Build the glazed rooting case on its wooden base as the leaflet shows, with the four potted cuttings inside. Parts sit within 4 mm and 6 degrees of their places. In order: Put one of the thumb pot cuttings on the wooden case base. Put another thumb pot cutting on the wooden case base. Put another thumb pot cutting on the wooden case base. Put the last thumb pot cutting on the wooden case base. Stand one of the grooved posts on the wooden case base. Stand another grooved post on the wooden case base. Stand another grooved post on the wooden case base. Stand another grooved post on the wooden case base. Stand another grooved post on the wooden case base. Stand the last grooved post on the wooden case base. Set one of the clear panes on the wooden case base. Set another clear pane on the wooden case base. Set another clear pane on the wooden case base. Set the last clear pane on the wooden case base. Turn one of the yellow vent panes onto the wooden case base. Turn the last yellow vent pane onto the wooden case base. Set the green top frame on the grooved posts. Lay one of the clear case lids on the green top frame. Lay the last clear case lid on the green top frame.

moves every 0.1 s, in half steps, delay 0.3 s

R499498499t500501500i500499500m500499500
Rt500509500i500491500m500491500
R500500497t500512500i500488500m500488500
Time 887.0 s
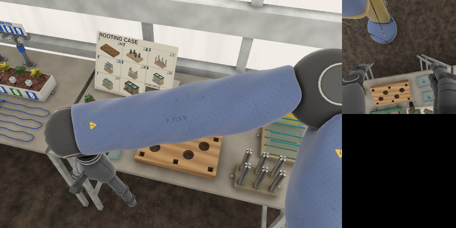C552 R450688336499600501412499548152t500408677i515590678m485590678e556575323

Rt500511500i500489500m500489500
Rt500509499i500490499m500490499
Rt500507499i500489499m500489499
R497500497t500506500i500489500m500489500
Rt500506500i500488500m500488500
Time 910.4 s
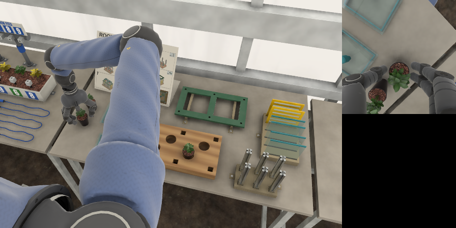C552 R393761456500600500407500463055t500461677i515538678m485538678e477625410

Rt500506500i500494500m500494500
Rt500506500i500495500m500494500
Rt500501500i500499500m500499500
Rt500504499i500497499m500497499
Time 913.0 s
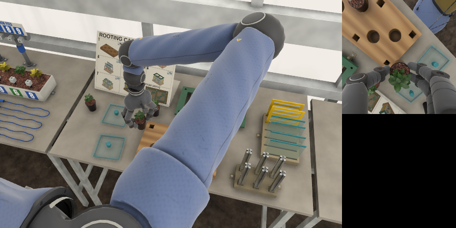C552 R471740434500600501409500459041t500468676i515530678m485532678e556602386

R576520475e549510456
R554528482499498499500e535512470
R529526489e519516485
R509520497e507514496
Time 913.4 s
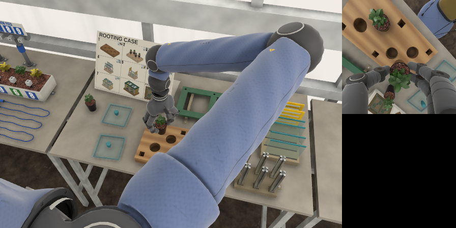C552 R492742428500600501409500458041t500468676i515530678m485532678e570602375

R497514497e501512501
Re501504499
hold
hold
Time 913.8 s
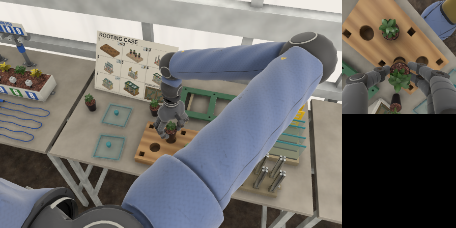C552 R498748426500600500410500457041t500468676i515530678m485532678e572605373

hold
hold
R496496501
hold
hold
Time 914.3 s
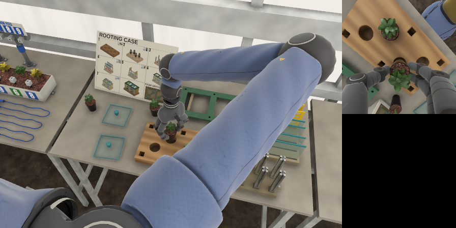C552 R498748426500600500410500457041t500468676i515530678m485532678e572605373

hold
R496512498
R494528500
R496538498
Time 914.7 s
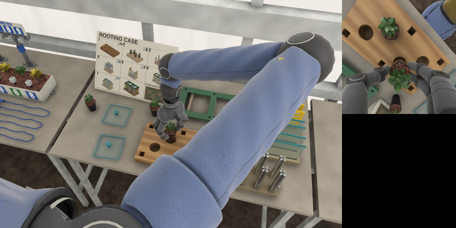C552 R498748427500600500410500457041t500468676i515530678m485532678e572605373

R499538499501500501500
R499530499e499518501
R499520499t500506499i500495499m500495499e494512503
R496508498t500502500i500498500m500498500e500508500
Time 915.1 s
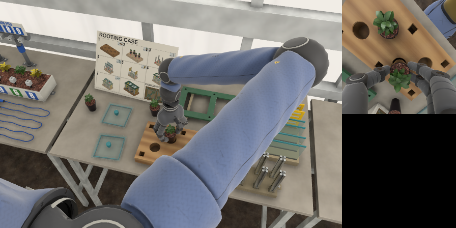C552 R497756427500600500410500457041t500468676i515530678m485532678e571610374

R497500500t500499500i500501500m500501500e501504499
Rt500498500i500502500m500502500e503508497
Rt500497500i500504500m500504500
Rt500496500i500505500m500505500
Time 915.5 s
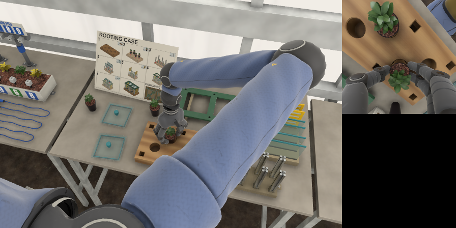C552 R497759427500600500410500457042t500467677i515531678m485532678e570612375

Rt500490500i500511500m500510500
hold
hold
hold
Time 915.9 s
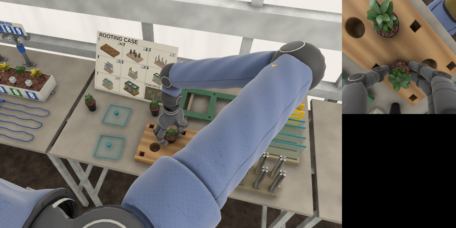C552 R497759427499600501410500457053t500462677i515537678m485538678e570612375

R497498497
Rt500499500
hold
R499496499
hold
R499486499t500499500i500502500m500501500
R499464499
R497436500i500501500
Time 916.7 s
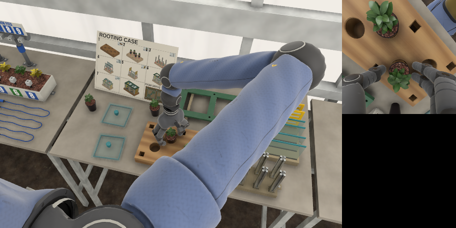C552 R498759427500600501410500457066t500455677i515543678m485543678e570612375

R497410500
R493396501e506438492
R483392505499496499500e499430499
R461406517499492499500e477440516
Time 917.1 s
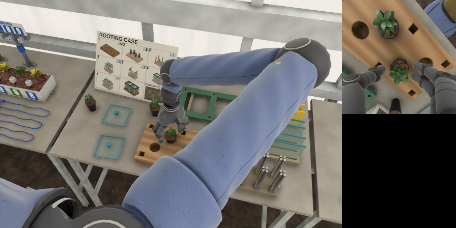C552 R498749427499600501410500457067t500455677i515544678m485544678e573604372

R434428532499486499500
R413452544499480499500
R405468551499478499500
R401484550500478500500e416494563
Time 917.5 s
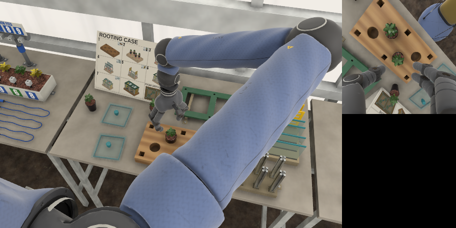C552 R492729429500600501411500454067t500454677i515544678m485544678e568592376

R401492550500478500500e418498559
R403496548500478500500e415504556
R401502547501476501500e408510554
R398504550503476500500e405510551
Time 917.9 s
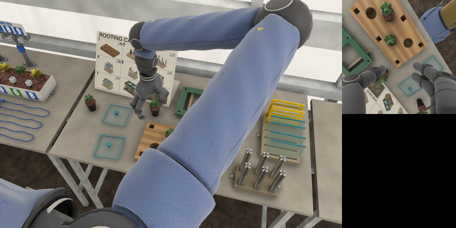C552 R472723440500600500420500440067t500454677i515544678m485544678e550589389

R400506551503478500500e403516548
R401508550501478501500e407514541
R401510550501478501500
R401510550503478500500
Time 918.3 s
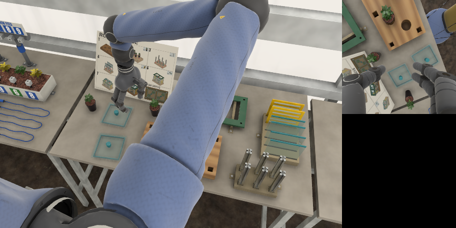C552 R451724451500600500432500427067t500454677i515544678m485544678e529590400

R403510548503478500500
R403514548501476499500
R403516548501476499500e385522524
R403520548503478500500e385522518
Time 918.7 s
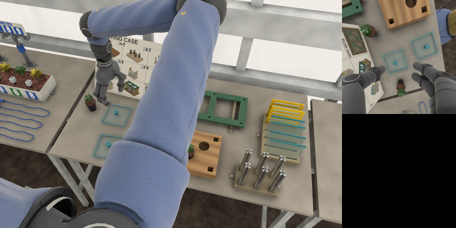C552 R430727462500600500445500417067t500454677i515544678m485544678e507594407

R408526546503480500500e385530513
R420532538501482501500e401536509
R441538528501486501500
R466536519503492500500
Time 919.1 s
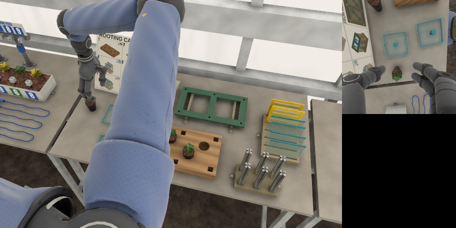C552 R409731472500600500460500408067t500454677i515544678m485544678e482598411

R486532505e477546502
R497518500
hold
hold
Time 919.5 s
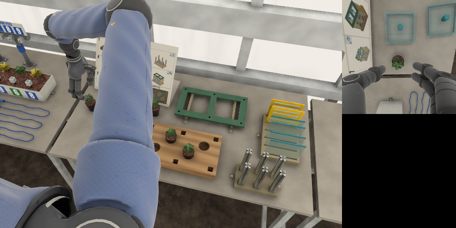C552 R397739478500600500468500405067t500454677i515544678m485544678e470606411

hold
hold
hold
R500498497
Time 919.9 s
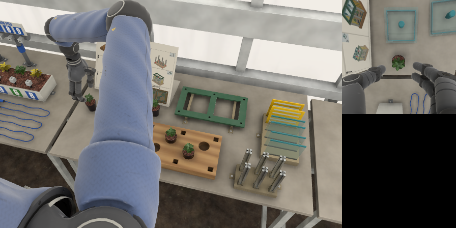C552 R398741478500600500468500405067t500454677i515544678m485544678e470607411

hold
R503498497
hold
R500498497
hold
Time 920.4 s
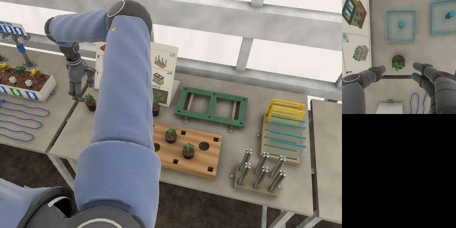C552 R398741478500600500468500405067t500454677i515544678m485544678e471607411

R499500499
R501516501
R503534503
R501550501e493564496
R500558500e492574494
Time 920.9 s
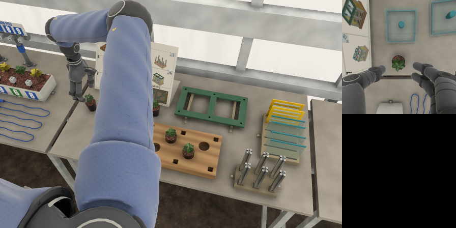C552 R398743478500600500468500405067t500454677i515544678m485544678e470608411

R500562497
R499550499503500500500t500504500i500496500m500496500
R499536496t500505500i500495500m500495500
R500522497t500505500i500495500m500495500
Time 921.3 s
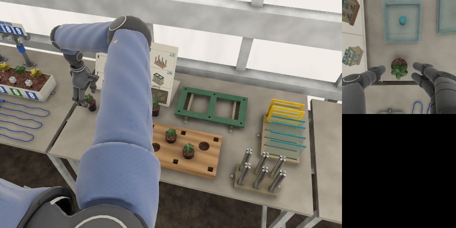C552 R398755479500600500468500405067t500454677i515544678m485544678e468621410

R500510497t500505500i500495500m500495500
Rt500505500i500495500m500495500
Rt500505500i500495500m500495500
Rt500505500i500495500m500495500
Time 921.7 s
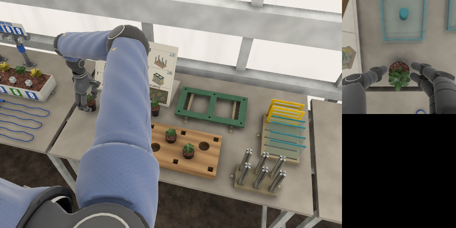C552 R398761479500600501468501405057t500460677i515539678m485539678e467625410

Rt500506500i500495500m500495500
Rt500506500i500494500m500494500
Rt500506500i500495500m500495500
Rt500502499i500499499m500499499
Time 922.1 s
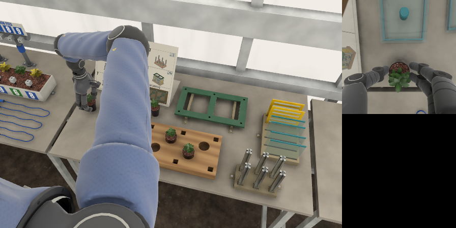C552 R398761479500600501468501405045t500466677i515533678m485533678e468625410

Rt500505498i500497499m500497499
Rt500508497i500495498m500494498
R500494497t500509497i500493498m500493498
R502474496t500508498
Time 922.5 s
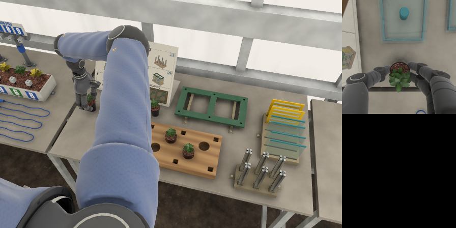C552 R398761479500600501468501405043t500467677i515532678m485532678e468625410

R509454492
R533442474500496500500i500494499
R556442452500494500500
R577452438499494501500
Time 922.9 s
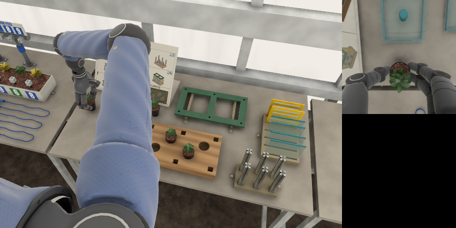C552 R399757478500600501468501405041t500468676i515531678m485532678e470621410

R585466430497494500500e609462490
R590476429497492500500e605464486
R587480429497492500500
R587484429497492500500
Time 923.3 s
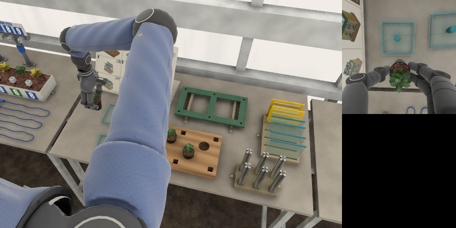C552 R414747467500600502472502404041t500468676i515532678m485532678e493611410

R587490426497492500500
R588490427497492500500e596478470
R588492427497492500500
R587492429499492499500
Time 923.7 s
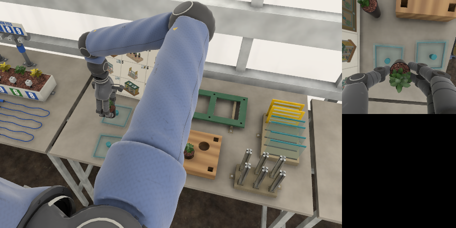C552 R433744452500600502478502402041t500468676i515532678m485532678e516605405

R587492429499492499500
R587492429497492500500
R587494429497492500500e582486453
R584500431499494499500e576486452
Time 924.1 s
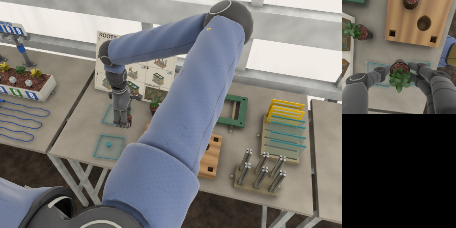C552 R453742437500600502484502401041t500468676i515532678m485532678e537600397

R578504434499494499500e576496450
R567510442499494499500e565504455
R551520455497494500500e548508466
R529522475
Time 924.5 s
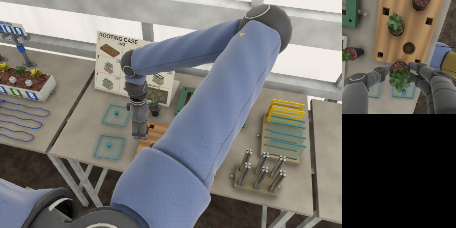C552 R472743422500600502489502401041t500468676i515532678m485532678e555597387

R510520490
R499512496
R497502497
hold
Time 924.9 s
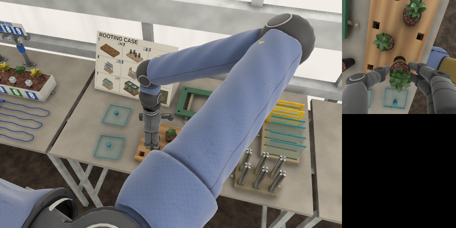C552 R480748416499600501492500400041t500468676i515532678m485532678e561600382

hold
hold
hold
R496496501
